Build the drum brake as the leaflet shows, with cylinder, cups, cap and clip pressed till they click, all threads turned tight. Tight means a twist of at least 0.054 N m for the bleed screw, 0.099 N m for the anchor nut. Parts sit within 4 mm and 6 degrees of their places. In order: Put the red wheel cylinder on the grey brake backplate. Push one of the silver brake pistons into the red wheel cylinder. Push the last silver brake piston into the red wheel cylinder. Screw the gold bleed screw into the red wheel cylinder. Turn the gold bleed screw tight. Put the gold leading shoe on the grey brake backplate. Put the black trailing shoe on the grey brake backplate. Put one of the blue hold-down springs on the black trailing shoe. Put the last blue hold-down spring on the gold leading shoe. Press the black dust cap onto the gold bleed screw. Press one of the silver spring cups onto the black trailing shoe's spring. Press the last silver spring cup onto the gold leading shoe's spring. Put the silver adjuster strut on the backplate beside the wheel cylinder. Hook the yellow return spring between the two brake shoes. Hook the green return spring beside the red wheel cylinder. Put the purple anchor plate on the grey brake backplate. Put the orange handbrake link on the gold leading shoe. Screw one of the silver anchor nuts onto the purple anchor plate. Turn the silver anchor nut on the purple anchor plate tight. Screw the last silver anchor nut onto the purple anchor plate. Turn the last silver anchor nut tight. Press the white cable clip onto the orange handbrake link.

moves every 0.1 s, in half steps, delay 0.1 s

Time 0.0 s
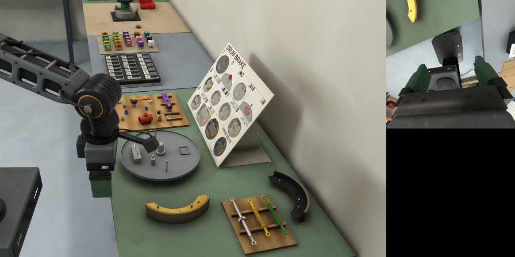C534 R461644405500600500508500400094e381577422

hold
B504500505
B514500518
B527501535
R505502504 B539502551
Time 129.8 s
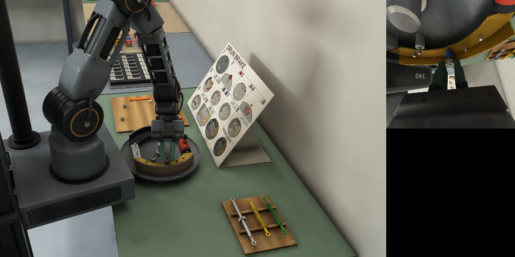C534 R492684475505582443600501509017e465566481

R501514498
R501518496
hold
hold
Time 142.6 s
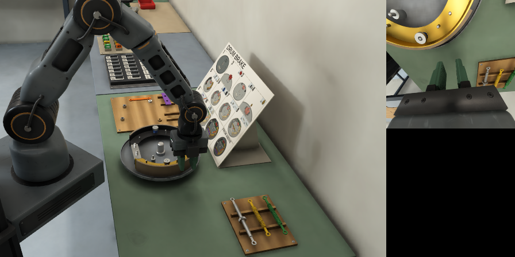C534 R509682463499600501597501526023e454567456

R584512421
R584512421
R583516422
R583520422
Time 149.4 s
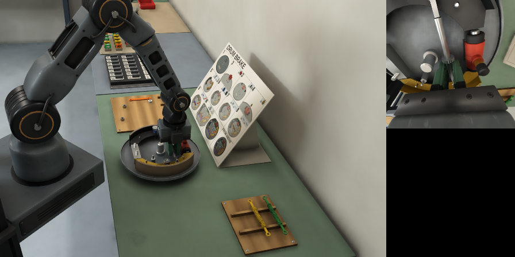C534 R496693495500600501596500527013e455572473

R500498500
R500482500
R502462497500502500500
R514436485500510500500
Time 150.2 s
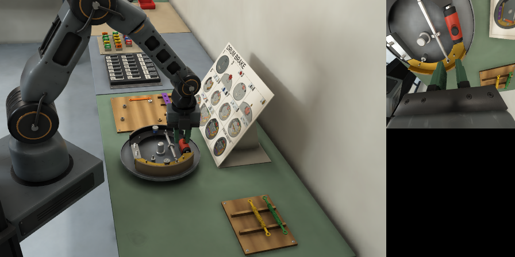C534 R504674487500600500600500506026e448566465

R577480423500558500540
R577492423498558499540
R577502423497558500540
R579510421500560500536
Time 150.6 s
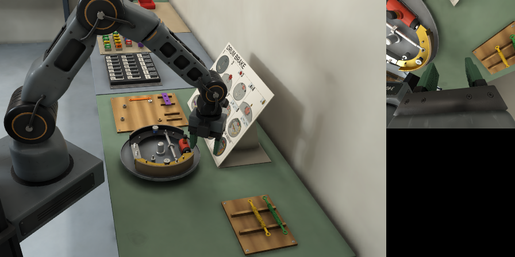C534 R521670470500600500593500462062e455568459

R579516421498560499500
R577522423498558499500
R576528425498556499500
R573536425498556499500
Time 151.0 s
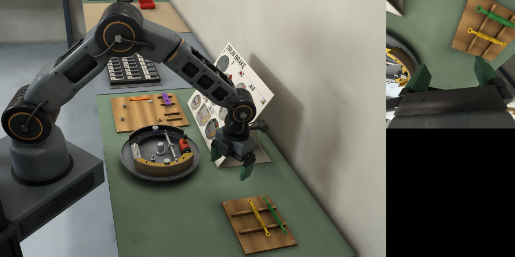C534 R539674453500600500566501425094e467577452

R571546428500554500500
R565558436500548500500
R554568448498540499500
R533560470498524499500
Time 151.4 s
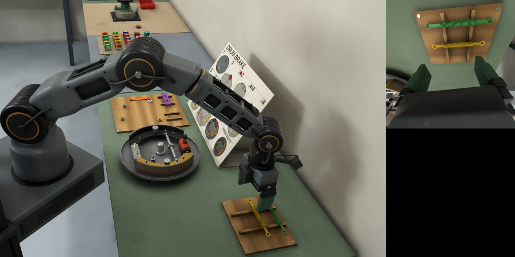C534 R554685438499600501533501405094e479593444

R512544491500508497500
R502524501
R499510502
R500502500500500500500
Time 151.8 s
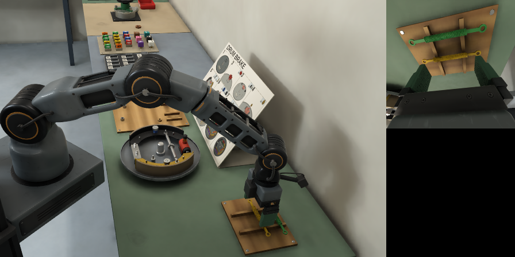C534 R556692435500600500526500403094e483602442

hold
hold
R500514500
R500528500
R500528500
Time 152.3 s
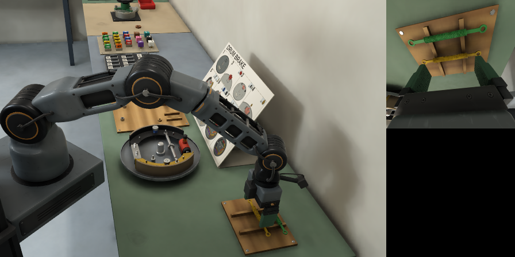C534 R556694435500600500526500403094e483603442

R499522502
R499512502
hold
hold
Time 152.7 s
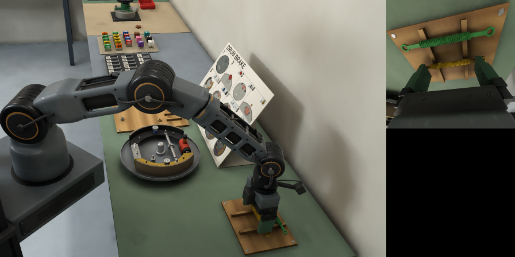C534 R556699435500600500526500403094e484606442

R500500500500500500473
hold
hold
hold
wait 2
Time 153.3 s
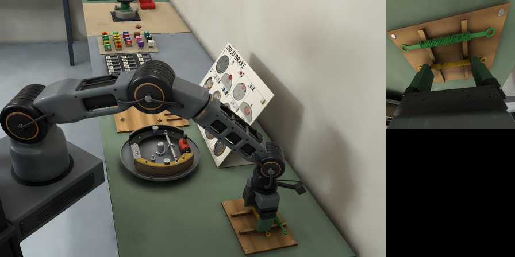C534 R556699435500600500526500403080e485606442

hold
hold
R496482502
R488464509
R458458529
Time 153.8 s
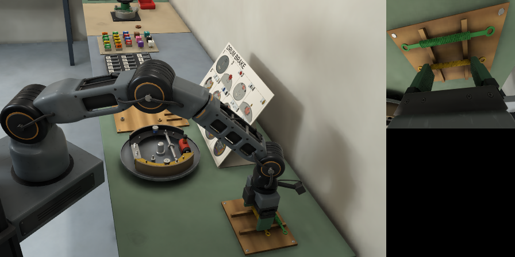C534 R556697435500600500526500403079e484605442

R427464551
R411468563
R405472567
R404478568
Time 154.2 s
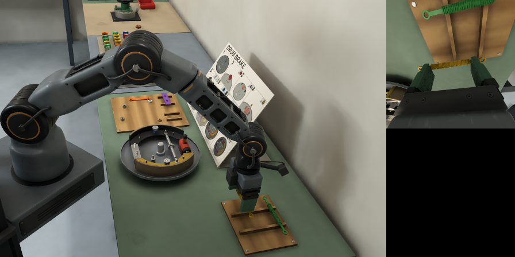C534 R545690443500600500525500403079e476588447

R404480568
R405482567
R405484567500498500500
R404486568
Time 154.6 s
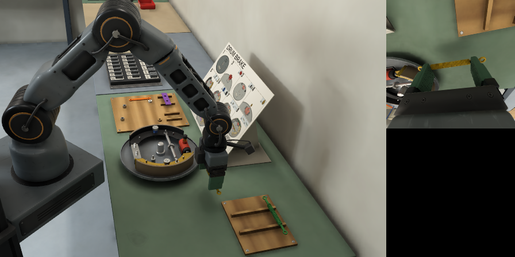C534 R521685459500600500525500403079e463574454

R404486568
R404488568
R404490568
R404494568
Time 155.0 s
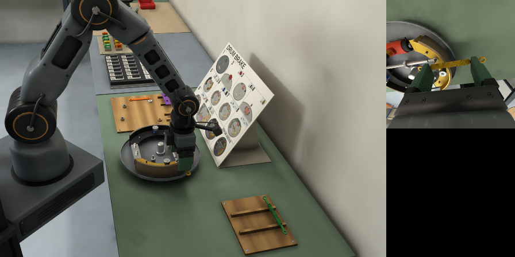C534 R499682474501600500526500403079e450565460

R405498567
R405508567
R415516561
R445526541
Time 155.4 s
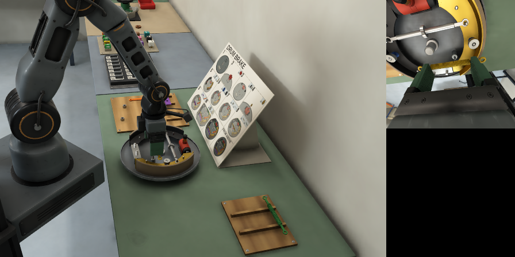C534 R478682488501600500526499403079e439561466

R476532519
R494524505
hold
R499500502
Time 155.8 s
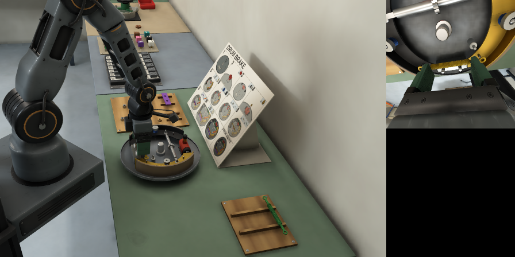C534 R471687494500600500526500403079e439563471

hold
hold
hold
R500504500
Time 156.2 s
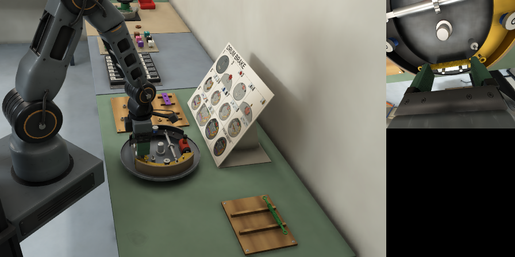C534 R470687494500600500526500403079e439563471

R500510500
R500510500
R500510500
R500512500
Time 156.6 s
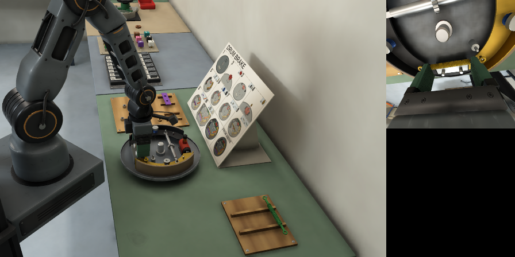C534 R470689494500600500526500403079e441563472

R500512500
R500508500
hold
hold
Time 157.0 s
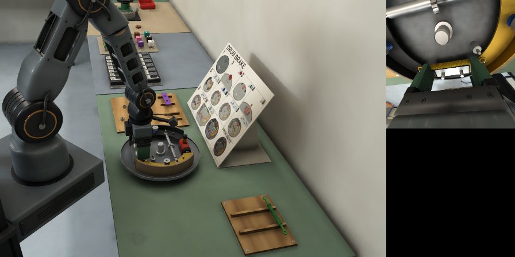C534 R470691494500600500526500404079e442565473

R500500500500500500510
R500500500500500500507
hold
hold
R501490498
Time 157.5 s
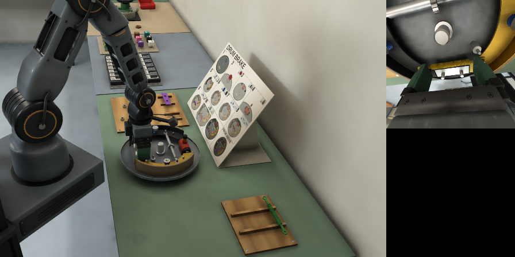C534 R470691494500600500526500404088e442565473

R502474497
R524464485500500500508
R560464467
R587474453
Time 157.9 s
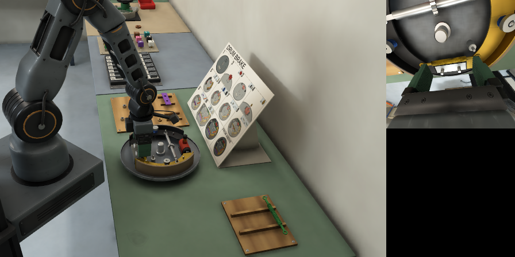C534 R471688493500600500526500404086e440562470

R599484447
R601492445
R599496444
R600500442
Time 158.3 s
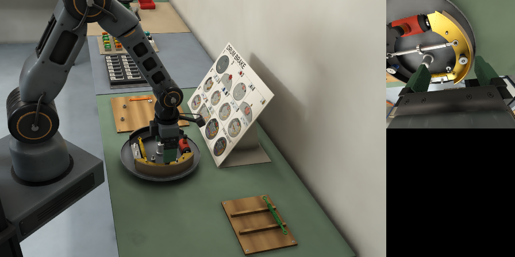C534 R493682482500600501526501403094e447564463

R602502444
R601504445
R602506444
R602506444
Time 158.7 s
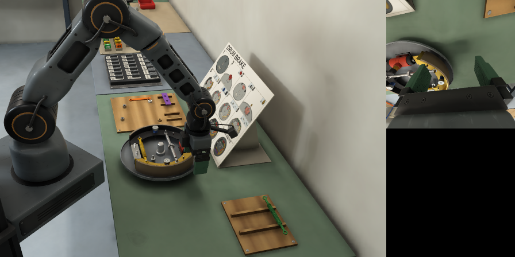C534 R513682471500600501526501404094e459571459

R602508444
R601510445
R601510445
R601512445
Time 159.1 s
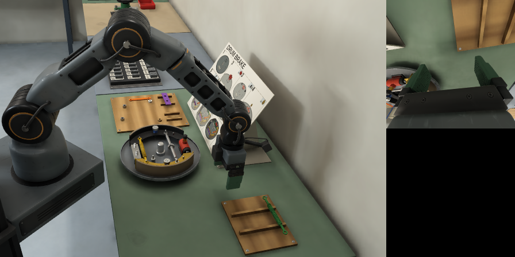C534 R538683457500600501526501404094e471583453

R601516445
R591518451
R577518457
R566518465
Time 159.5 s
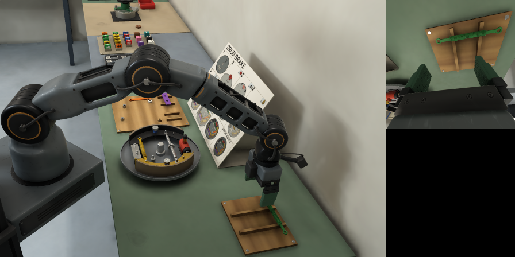C534 R560686445500600501526501404094e483602447

R550522473
R531530486
R515526494
hold
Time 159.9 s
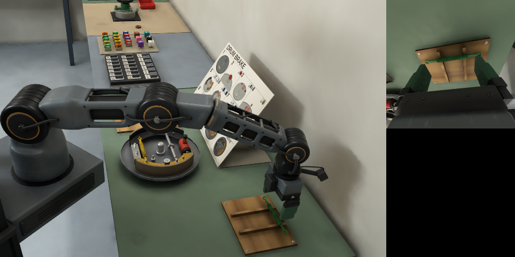C534 R571691439500600501527501404094e489623445

hold
R500500500
R502502501499500502500
hold
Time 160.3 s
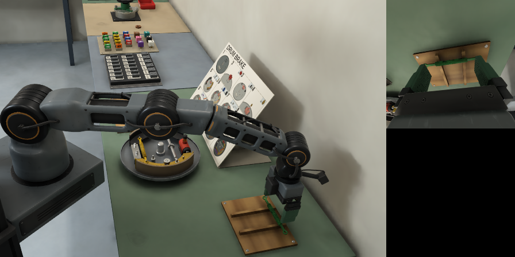C534 R572692439500600500527500404094e489625444

R500502500500500500500
R498506499
R498520499
R500528500
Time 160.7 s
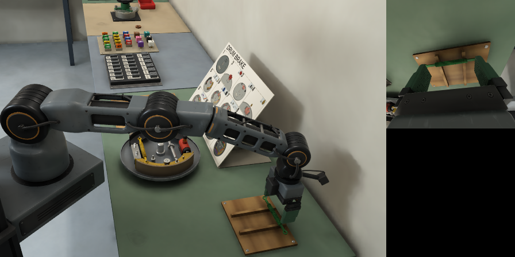C534 R572693439500600500527500404094e489627444

R502526501
R500518500
hold
hold
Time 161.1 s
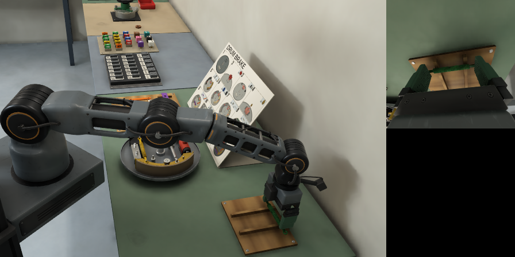C534 R572699439500600500527500404094e489631444

R500498500500500500473
hold
hold
hold
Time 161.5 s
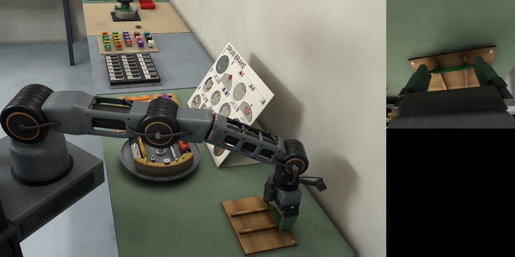C534 R572699439500600500527500404094e489631444

hold
hold
hold
hold
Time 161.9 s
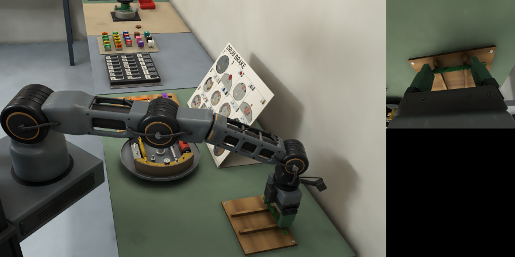C534 R572699439500600500527500404079e489631444

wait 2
R498480503
R491462508
R475452524
R457452541
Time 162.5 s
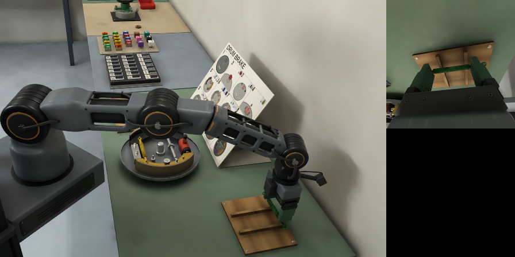C534 R571695440500600500527500404079e489625445

R447450551
R436448559
R423448570
R417448575
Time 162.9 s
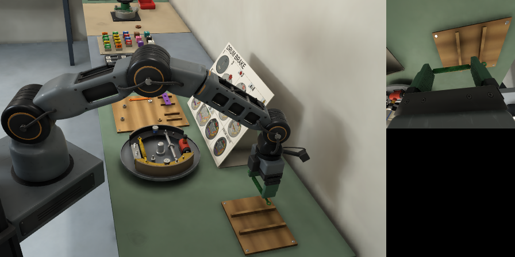C534 R557682452500600500526500404079e482600450

R418452576
R417456578
R416460579
R413466580
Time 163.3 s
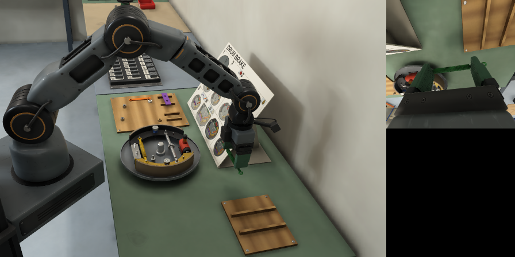C534 R539672469500600500526500404079e469580457

R415474581
R413482583
R411494583
R412514581
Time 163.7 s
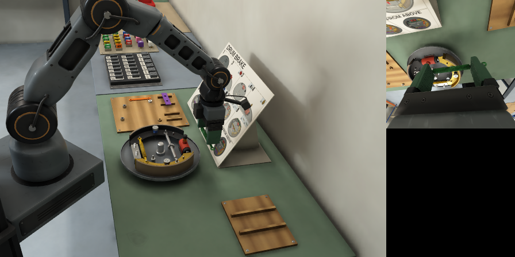C534 R522667485500600500526500404079e455570464

R421538576500498500500
R441570559
R459590539
R480578520
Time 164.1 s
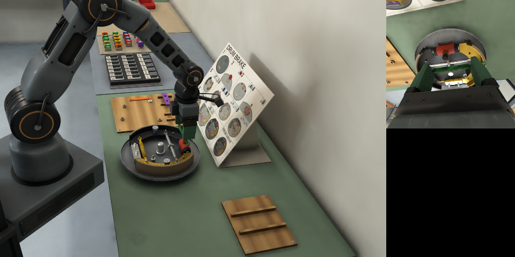C534 R504675500501600500527499404079e450568471

R492552507502500501500
R500526500
hold
R500500500
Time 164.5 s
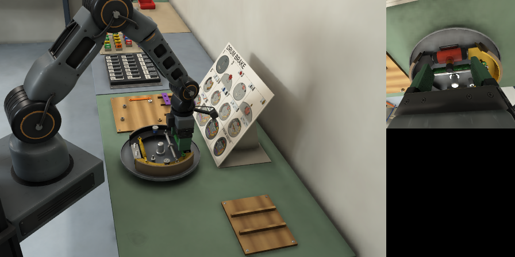C534 R502688503500600500527500404079e455573475

hold
hold
hold
R502504501
R502510501
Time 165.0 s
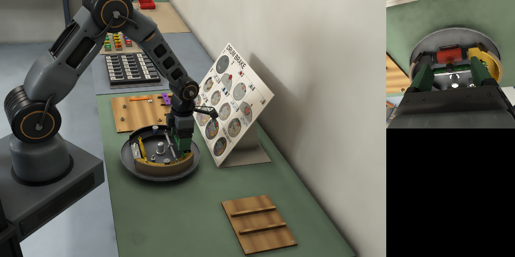C534 R502688503500600500527500404079e455573475

R500516500
R500516500
R500512500
hold
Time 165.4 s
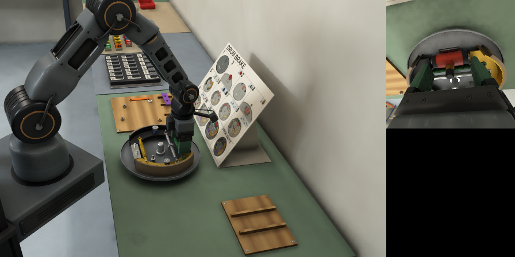C534 R502691503500600500527500404079e457575476

hold
R500502500499500502510
R500502500500500500507
R500502500500500500500
hold
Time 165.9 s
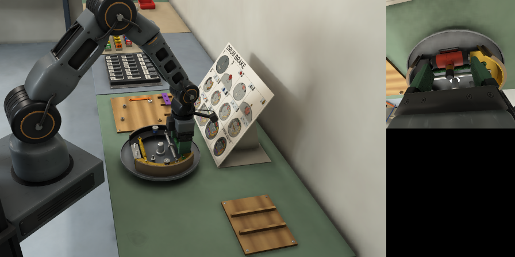C534 R502691503500600500527500404079e457575476

hold
hold
R500490500
R500474500
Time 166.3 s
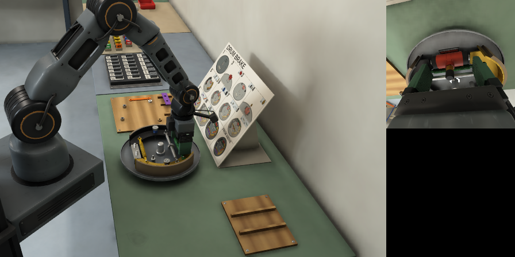C534 R502691503499600500527500404086e457575477

R499450512500494500500
R494426531500484500500
R491422556500470500460
R486442582500458500460
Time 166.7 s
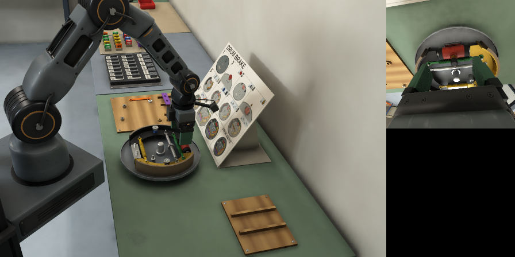C534 R501680506500600500533500405086e452571475

R485466601500450500460
R482486608500444500500
R480498610500442500460
R482508608500444500468
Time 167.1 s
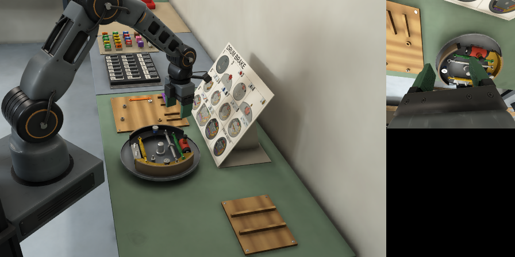C534 R498671527500600500565500424068e448571482

R483514610502444501500
R483520607502444501500
R483526607500446500500
R483530607501446498500
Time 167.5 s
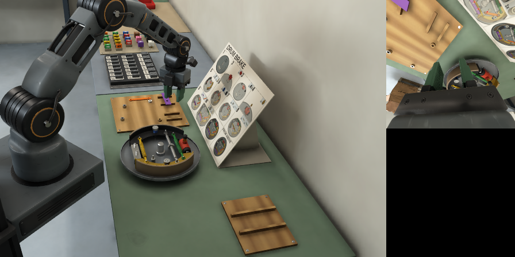C534 R494674551500600499591500459036e448581495

R482536604503446500500
R485540601502448501500
R487546595502450501500
R487554588501456498500
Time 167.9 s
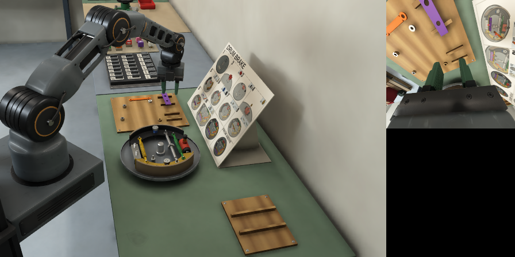C534 R491680572500600499600500494036e449599509

R490554567501466498500
R494548535502480501500
R499536512
R503516502
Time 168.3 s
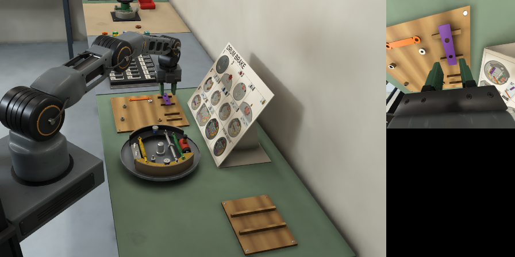C534 R488692589500600499597500526036e448622518

R502504501501500498500
hold
hold
hold
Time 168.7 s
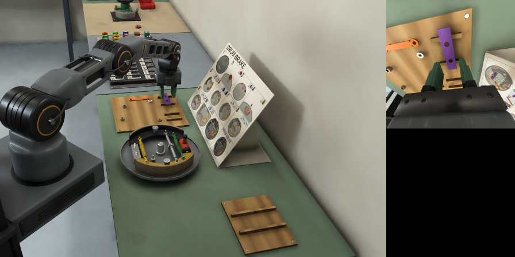C534 R488695590500600500597500526036e448624518

R502516501
R502528501
R500530500
R500522500
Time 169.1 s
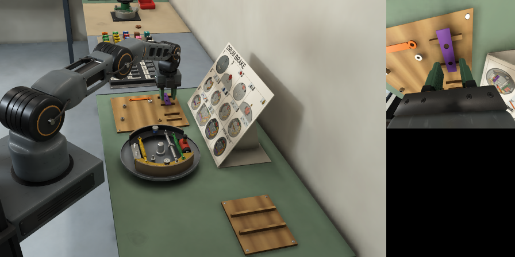C534 R488698590500600500597500526036e448627518

hold
R500504500
hold
R500500500500500500474
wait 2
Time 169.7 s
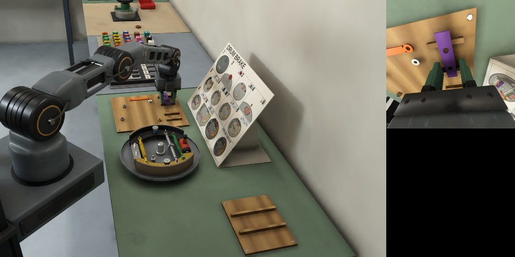C534 R488701590500600500597500526036e448629518

hold
hold
hold
hold
